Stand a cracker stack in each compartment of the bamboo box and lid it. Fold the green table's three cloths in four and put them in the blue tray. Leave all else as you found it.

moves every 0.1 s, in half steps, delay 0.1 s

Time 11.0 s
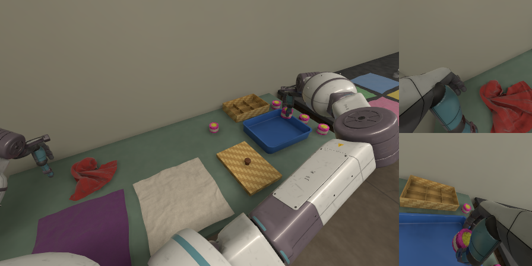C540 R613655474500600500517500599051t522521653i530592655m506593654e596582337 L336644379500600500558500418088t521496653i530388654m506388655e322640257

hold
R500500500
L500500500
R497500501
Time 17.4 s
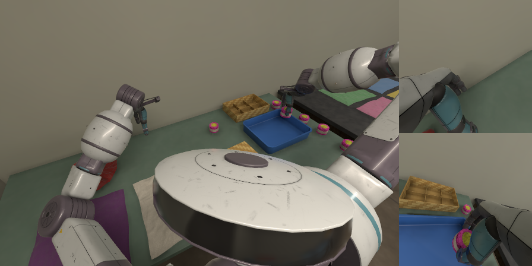C540 R613655475500600500517500599051t521521653i530592655m506593654e648542357 L423644439500600500544500410088t521496653i530388654m506388655e390640320

R452498486 B498482494
R453500489 B497481495
R450500489499498502500e485492512 B497481495
R451502488 B498482494
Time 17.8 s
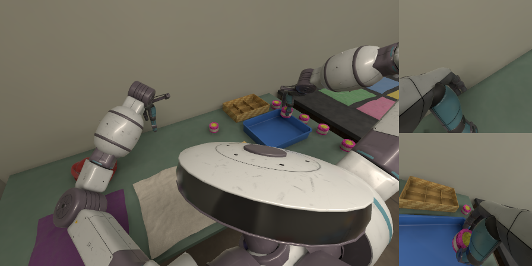C540 R613655475500600500517500599051t521521653i530592655m506593654e654541360 L433643445500600500543500410088t521496653i530388654m506388655e398640327

R452500486500498500500 B498482494
R451500488500496500500 B498482494
R453500489 B498482495
R451500488 B498482495
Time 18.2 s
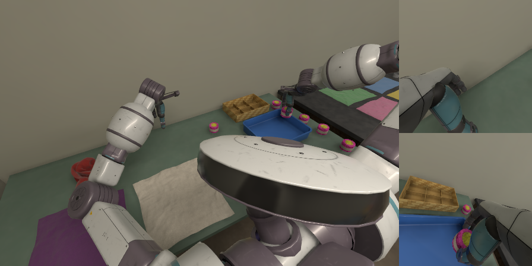C540 R613655475500600500517500599051t521521653i530592655m506593654e660539364 L443644451500600500541500409088t521496653i530388654m506388655e406640333

R451500488500498500500 B498482495
R453500489t501506499i499497499 B498482494
R453500489500496500500e484494514 B498482494
R453500489 B498482494
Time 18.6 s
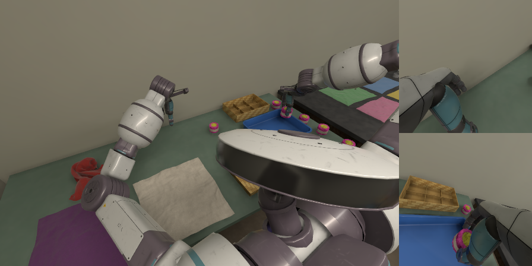C540 R613655475500600500517500599051t521521653i529592654m506593654e667539369 L453644456500600500540500408088t521496653i530388654m506388655e414640338

R453500489 B498482495
R454500487499498502500 B498482495
R453500489 B498483495
R454500487500498500500 B498483494
